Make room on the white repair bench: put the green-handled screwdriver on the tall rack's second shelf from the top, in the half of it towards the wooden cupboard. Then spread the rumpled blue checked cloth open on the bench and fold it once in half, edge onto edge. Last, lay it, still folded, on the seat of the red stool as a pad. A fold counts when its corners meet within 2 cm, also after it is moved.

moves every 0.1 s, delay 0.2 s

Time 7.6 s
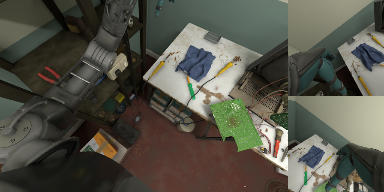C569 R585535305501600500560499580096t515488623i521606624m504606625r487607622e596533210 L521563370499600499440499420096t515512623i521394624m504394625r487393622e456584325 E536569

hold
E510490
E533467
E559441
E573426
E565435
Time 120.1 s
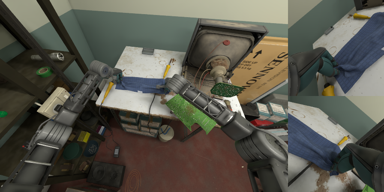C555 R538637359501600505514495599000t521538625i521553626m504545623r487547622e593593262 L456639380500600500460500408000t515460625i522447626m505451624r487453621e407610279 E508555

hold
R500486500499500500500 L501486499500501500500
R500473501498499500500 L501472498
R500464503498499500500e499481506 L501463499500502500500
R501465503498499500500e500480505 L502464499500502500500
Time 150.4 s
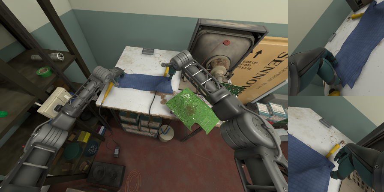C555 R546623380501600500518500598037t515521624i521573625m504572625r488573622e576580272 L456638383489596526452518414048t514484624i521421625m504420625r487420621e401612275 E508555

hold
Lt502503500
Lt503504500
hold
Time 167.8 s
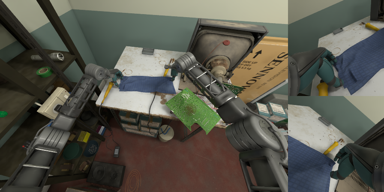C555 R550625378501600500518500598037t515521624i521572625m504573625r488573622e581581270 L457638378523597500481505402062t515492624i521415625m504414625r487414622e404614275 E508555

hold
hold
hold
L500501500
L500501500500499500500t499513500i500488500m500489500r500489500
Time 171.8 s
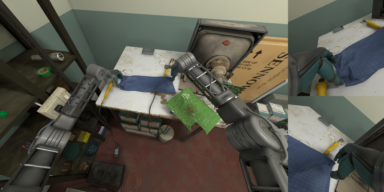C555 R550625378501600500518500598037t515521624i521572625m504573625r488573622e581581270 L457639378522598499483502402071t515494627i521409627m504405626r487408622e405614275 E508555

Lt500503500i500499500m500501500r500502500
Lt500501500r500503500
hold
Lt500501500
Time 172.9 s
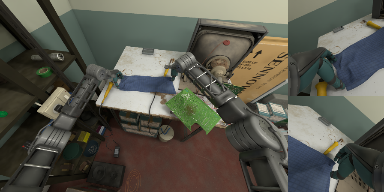C555 R550625378501600500518500598037t515521624i521572625m504573625r488573622e581581270 L457639378522598499483503402078t515500625i521407626m504406626r488412622e405614275 E508555

L500497500
L501491501
L501484503t500494500i500504500m500505500r500505500
L503481506500501502500t500488500i500510500m500511500r500511500
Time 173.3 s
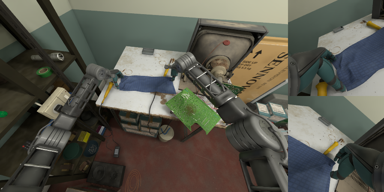C555 R550625378501600500518500598037t515521624i521572625m504573625r488573622e581581270 L457638378522598499483503402090t515506624i521401626m504400626r487400622e405614276 E508555

L504483509500503504500t500488500i500510499m500511500r500511500
L506487512501504507500t500489500i500509499m500512500r500511500
L507490513501504508500t500489500i500510500m500512500r500511500
L508492513501505509500t500489500i500512500m500512500r500511500
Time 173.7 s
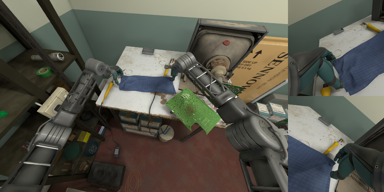C555 R550625378501600500518500598037t515521624i521572625m504573625r488573622e581581270 L458631381519598498480502402068t515494624i521411626m504411626r488411622e408609280 E508555

L508492513501505509500t500490500i500512500m500507500r500511500
L507492514501505509500t501491499i500506499m500503499r500505500
L506493513501504508500t500499500i500504500m500504500r500504500
L504496508501503505500t500496499i500504499m500503499
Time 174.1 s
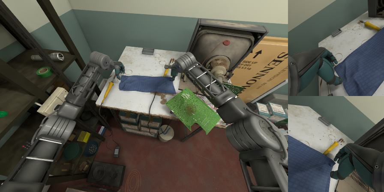C555 R550625378501600500518500598037t515521624i521572625m504573625r488573622e581581270 L461627387504600499473500404041t515481624i521425625m504424625r488425622e415602285 E508555

Lt501480495i500513497m500508498
Lt500492499i500504500m500502500
Lt500505501i500496501m500499501
hold
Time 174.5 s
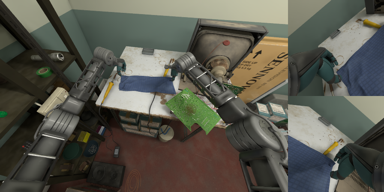C555 R550625378501600500518500598037t515521624i521572625m504573625r488573622e581581270 L462626389500600500470500405023t516470622i521434623m504429624r488426622e417599287 E508555

hold
hold
L500500500
hold
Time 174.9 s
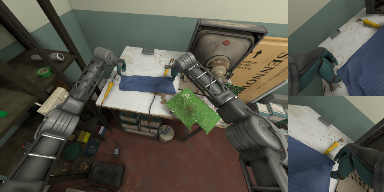C555 R550625378501600500518500598037t515521624i521572625m504573625r488573622e581581270 L462626389500600500470500405037t515479624i521427625m504427625r488426622e417599287 E508555

hold
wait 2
R499505505500497500500t500499500i500501500m500501500r500501500 L499505502500493500500
R498511510500494500500 L498511504500487500500
R497515512500493500500 L498516505500485500500
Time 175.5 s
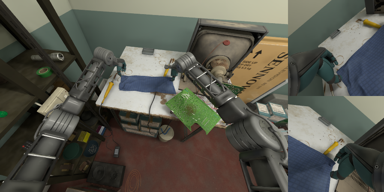C555 R550625379501600500517500599037t515521624i521573625m504573625r488573622e580581270 L461627390500600500473500404037t515479624i521427625m504427625r488426622e418600287 E508555

R498515511500494500500 L498516505500486500500
R499514507500496500500 L499515503500491500500
R499513503 L500513501500496500500
R500512501 L500512500
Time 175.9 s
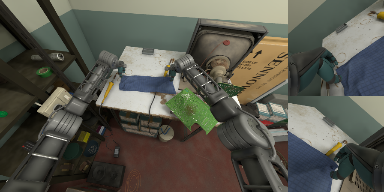C555 R549631383501600500508500600038t515520624i521573625m504574625r487574622e574583272 L461633391500600500491500400037t515479624i521427625m504427625r488426622e420601287 E508555

R500512500 L500512500
R500511500 L500512500
R500511500 L500511500
L500507500
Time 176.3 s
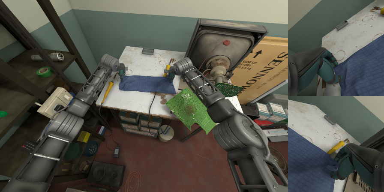C555 R549636383501600500508500600038t515520624i521573625m504574625r487574622e573585272 L461638391500600500492500400037t515479624i521427625m504427625r488426622e421603286 E508555

R500503500
hold
hold
R500501499
hold
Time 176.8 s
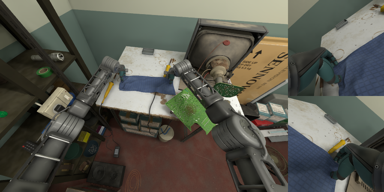C555 R549638383501600500508500600039t515520624i521573625m504574625r487574622e572586272 L461640391500600500492500400038t515480624i521427625m504427625r488426622e421604286 E508555

hold
R500502500 L500501500
Rt500505500i500496500m500496500r500494500 L500502500t500495500i500504500m500505500r500506500
R500502498 L500502498
R500503497i500496500m500496500r500494500 L500502497i500504500m500505500r500506500
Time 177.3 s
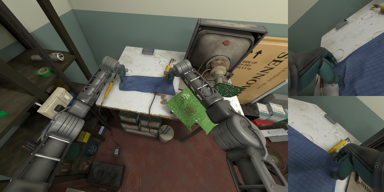C555 R549638383501600500508500600038t515520624i521573625m504574625r487574622e572586272 L461640392500600500492500400038t515480624i521427625m504427625r488427622e421604286 E508555

R500503496t500504500i500496500m500496500r500494500 L499502496t500496500i500504500m500505500r500506500
R500503496t500504500i500496500m500496500r500494500 L499502496t500496500i500504500m500505500r500506500
R500503496t500504500i500496500m500496500r500494500 L499502496i500504500m500505500r500506499
R500503496t501504500i500496500m500496500r500494500 L499502496t500496500i500504500m500505500r500506499
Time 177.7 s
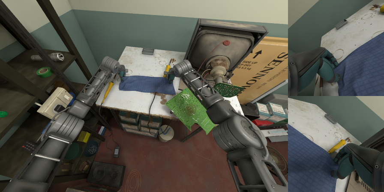C555 R549638382501600500508500600028t514525624i521568625m504568625r487566622e574586271 L461640391500600500492500400026t515474624i521432625m504434625r488435622e420605285 E508555

R500503496t501504500i500496500m500496500r500494500 L499502496t500496500i500504500m500505500r500506500
R500503496t501504500i500496500m500496500r500494500 L499502496t500496500i500504500m500505500
R500503496t501504500i500496500m500496500r500494499 L499502496t500496500i500504500m500505500r500505500
R500503496t500504500i500496500m500496500r500494499 L499502496t500496500i500504500m500505500r500506500
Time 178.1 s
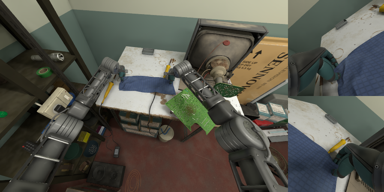C555 R549638381501600500508500600019t515530624i521563625m504563625r487558622e576587270 L461640390500600500492500400016t515470624i521437625m504440625r488442622e419605284 E508555

R501503496i500495500m500496500r500494500 L499502496t500496500i500504500m500505500
R500503496t500504500i500495500m500495500r500495500 L499502496t500496500i500505500m500505500r500505500
R500503496t500504500i500495500m500495500r500495500 L499502496t500495500i500505500m500506500r500505500
R500503496i500495500m500495500e505498499 L500503496t500495500i500505500m500506500
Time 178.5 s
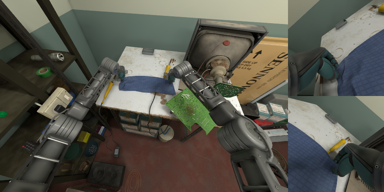C555 R549638380501600500508500600010t515534624i521558625m504559625r487551622e578587270 L461640388500600500492500400008t515466624i521441625m504445626r488448622e418606284 E508555

Rt500504500i500494500m500495500 Lt500494500i500506500m500506500
Rt501504501i500494500m500495500 Lt500493499i500506499
Rt501505500i500493498m500494499 Lt500496499i500507499m501502499
Rt501502499i500493498m500494499 Lt501487496i499507497m501506497
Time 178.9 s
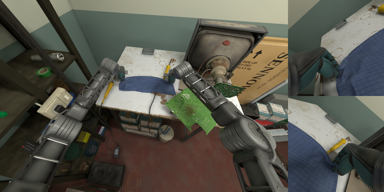C555 R548638379501600500508500600002t514536624i521554626m504553626r487547622e579587270 L461639388500600500492500400002t515464626i521446626m503450627r487453622e417607284 E508555

Rt502513496i499491497m500495498 Lt503470487i498516493m501511494
Rt504531487i497483492m501490494 Lt506455475i497524487m501515491
Rt507545476i496475487m502486492 Lt507452471i498527485m502516490
Rt507548472i495472485m502485491 L499503498m503516491
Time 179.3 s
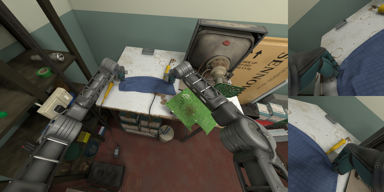C555 R549638379501600500508500600000t514535625i522550626m504552627r487547622e579587270 L461639388500600500492500400000t514463625i520448626m502450626r487453622e417607284 E508555

hold
Ri495471484m504485491
Rt508548471m504484491 Lm501517490
Rm503483491 Li497528485
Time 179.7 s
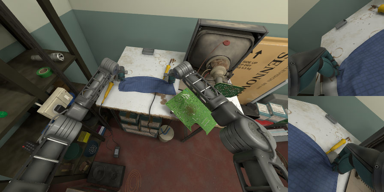C555 R548638379501600500508500600000t514537625i522551626m502552626r487547622e579587270 L461639388500600500492500400000t515462625i521448626m504450627r487453622e417607284 E508555

hold
hold
R501487493502499500500 L500486497502504500500e492496500
R500471488504499499500 L501469497504508500500e487492500
R500460486506499499500 L501457498506510500500
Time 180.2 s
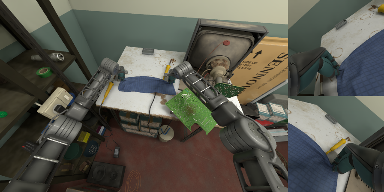C555 R548637379501600500508500600000t514537625i522551626m504552627r487547622e581586269 L461639388500600500492500400000t515463625i521448626m504450626r487453622e416606284 E508555

R499459487506500499500 L502457499506510500500
R501458487505500499500 L501456498506509499500
R500459486505500499500 L502458495505508499500
R502459485505500499500 L503457492505507499500
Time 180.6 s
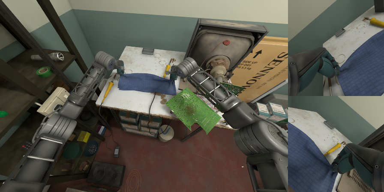C555 R548622374502600508507492599000t514537625i522551626m504552627r487547622e591582266 L461622387501600508478508403000t515463625i521448626m504450626r487453622e412602284 E508555

R503456484505500499500e519483491 L504454489505505499500
R505452482506500500500e520482490 L505451485506502499500
R506450480506501500500e519481490 L506450481506499499500
R507450479506502500500 L507450477506497498500
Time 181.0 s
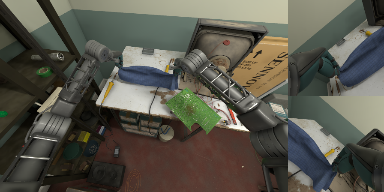C555 R549604368504599516507484598000t514537625i522551626m504552627r487547622e599576262 L463604384503599515470516406000t515462625i521448626m504450626r487453622e409598285 E508555

R508449479506502500500 L508450475506497498500
R509448480506501500500 L507448476506496498500
R509450480506501500500 L507449476506496498500e498483504
R508450480506502499500 L508450476506496498500
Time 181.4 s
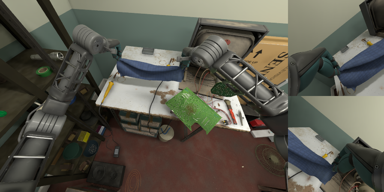C555 R552582359504597525509475596000t514538625i522551626m504552627r487547622e606569257 L465582375505597525474525407000t515462625i521448626m504450626r487453622e407594286 E508555

R508449480506502499500 L507450475506496499500
R508450480506502500500m501483490 L508450475506496498500
R508449480506502500500e508480490 L508450476506496498500
R508449479506502500500 L508450476506496498500
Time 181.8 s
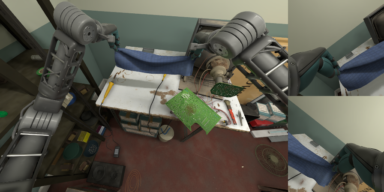C555 R555562351506594533511466593000t514538625i522551626m504552627r487547622e610562253 L468562365506594534480534408000t515462625i522448626m504450626r487453622e408587288 E508555

R508453481506502500500 L507453477505496498500
R505471488504501500500 L504470485503498499500
R502488495
L500499500
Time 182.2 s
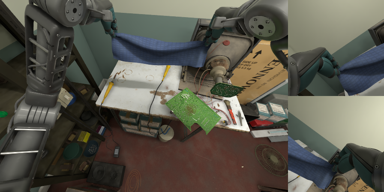C555 R558542343507591542513458590000t514538625i522551626m504552627r487547622e612556250 L471542356507591541487542410000t515462625i522448626m504450626r488453622e412578291 E508555

hold
hold
hold
L500501500
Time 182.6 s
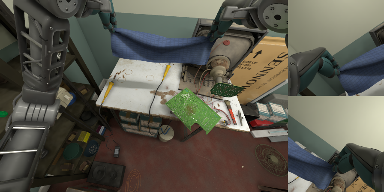C555 R559541343507591542513458590000t514538625i522551626m504552627r487547622e612556250 L471541355506591541486542410000t515462625i522448626m504450626r487453622e412578291 E508555

hold
hold
hold
hold
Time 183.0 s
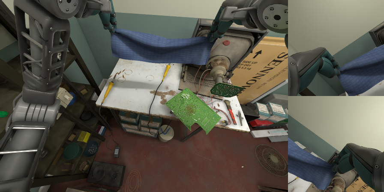C555 R559541343507591542513458590000t514538625i522551626m504552627r487547622e612556250 L471541355506591541486542410000t515462625i522448626m504450626r487453622e412578291 E508555

hold
hold
hold
hold
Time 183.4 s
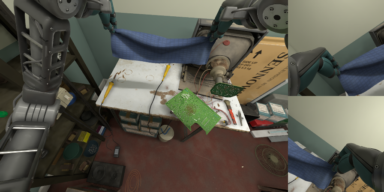C555 R559541343507591542513458590000t514538625i522551626m504552627r487547622e612556250 L471541355506591541486542410000t515462625i522448626m504450626r487453622e412578291 E508555

hold
hold
hold
hold
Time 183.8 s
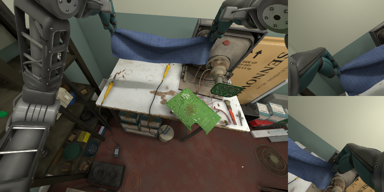C555 R559541343507591542513458590000t514538625i522551626m504552627r487547622e612556250 L471541355506591541486542410000t515462625i522448626m504450626r487453622e412578291 E508555

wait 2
B500500497
B500500492
B500500487
B500500484
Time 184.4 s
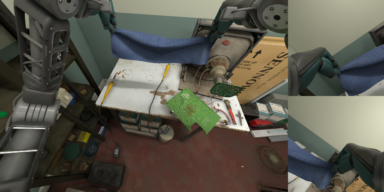C555 R559541343507591542513458590000t514538625i522551626m504552627r487547622e612556250 L471541355506591541486542410000t515462625i522448626m504450626r487453622e412578291 E508555

B500500480
B500500475
B500500470
B500500466
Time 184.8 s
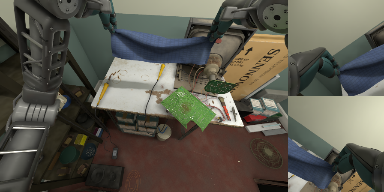C555 R559541343507591542513458590000t514538625i522551626m504552627r487547622e612556250 L471541355506591541486542410000t515462625i522448626m504450626r487453622e412578291 E508555

B500500463
B500500459
B500500455
B500500451
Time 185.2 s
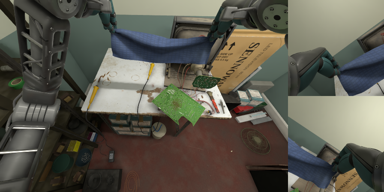C555 R559541343507591542513458590000t514538625i522551626m504552627r487547622e612556250 L471541355506591541486542410000t515462625i522448626m504450626r487453622e412578291 E508555

B500500447
B500500444
B500500440
B500500437
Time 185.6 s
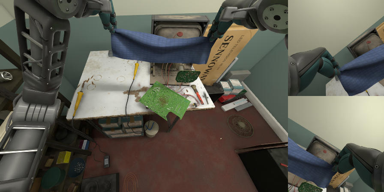C555 R559541343507591542513458590000t514538625i522551626m504552627r487547622e612556250 L471541355506591541486542410000t516462625i521448626m504451626r487453622e412578291 E508555

B500500434
B500500431
L500500500501500500500 B500500428
B500500425
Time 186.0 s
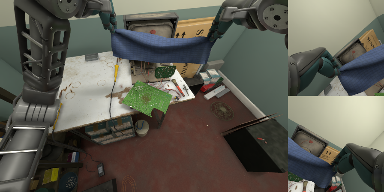C555 R559541343507591542513458590000t514538625i522551626m504552627r487547622e612556250 L471541355506591541486542410000t516462625i521448626m504451626r487453622e412578291 E508555

B500500422
B500500420
Lt506453471 B500500418
B500500417
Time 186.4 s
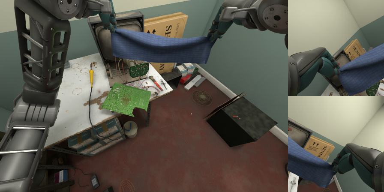C555 R559541343507591542513458590000t514538625i522551626m504552627r487547622e610556254 L471541356506591542486542410000t516462625i522448626m504452626r487453622e409578288 E508555

B500500415
B500500413
B500500411
B500500410
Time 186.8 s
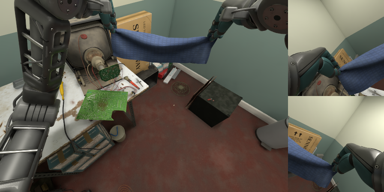C555 R559541343507591542513458590000t514538625i522551626m504552627r487547622e612556250 L471541356506591542486542410000t517462625i522448626m504452626r487453622e412578291 E508555

B500500409
B500500408
B500500408
B500500407
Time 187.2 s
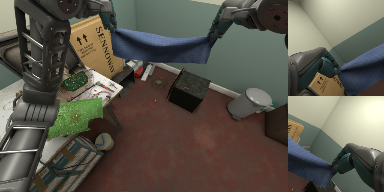C555 R559541343507591542513458590000t513538625i522551626m504552627r487547622e612556250 L471541356506591542486542410000t517462625i522448626m504453625r487453622e412578291 E508555

B500500407
B500500407
B500500408
B500500408
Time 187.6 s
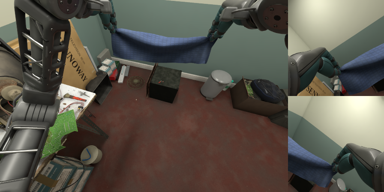C555 R559541343507591542513458590000t513538625i522551626m504552627r487547622e612556250 L471541356506591542486542410000t517462625i522448626m504453625r487453622e412578291 E508555

B500500408
B500500409
Lm501513492 B500500411
B500500412
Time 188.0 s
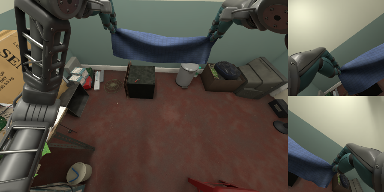C555 R559541343507591542513458590000t513538625i522550626m504553627r487547622e612556250 L471541356506591542486542410000t518462625i522448626m504454625r487453622e412578291 E508555

B500500413
B500500415
B500500417
B500500419
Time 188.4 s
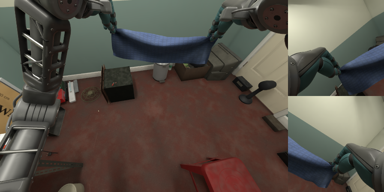C555 R559541343507591542513458590000t512538625i522550626m504553627r487547622e612556250 L471541356506591542486542410000t518462625i522448626m504454625r487453622e412578291 E508555

B500500421
B500500423
B500500426
B500500428
